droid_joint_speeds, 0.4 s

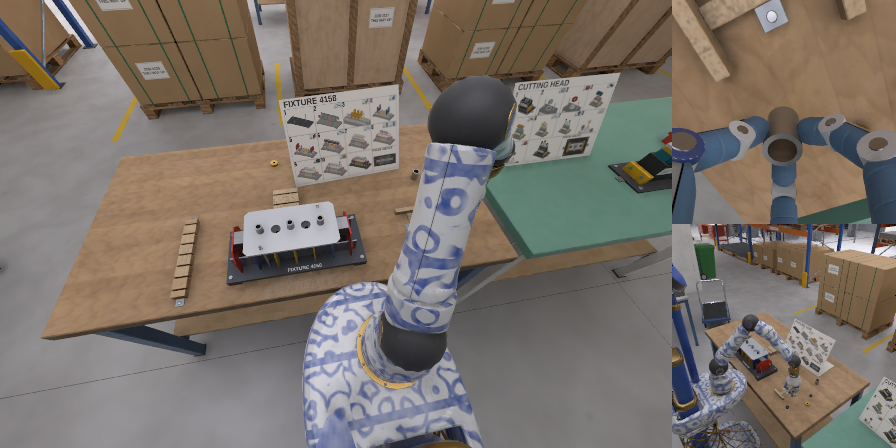R joints 16 33 -34 106 24 48 -8, 391 -306 86, 0 -1 -100, 58 -82 1, 20, tips 0 -20 146, 16 9 146, -14 8 146. Torso joints 523. Base. Camera 10 138 715, 54 -10 -83, -18 -98 0

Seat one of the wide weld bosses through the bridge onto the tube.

[-0.59, -0.56, -0.16, 0.38, -0.30, 0.04, 0.58, 0.97, 0.000, 0.007, -0.004, -0.009, -0.004, -0.006, 0.009, -0.004, -0.006, 0.000, 0.000, 0.000, 0.000]
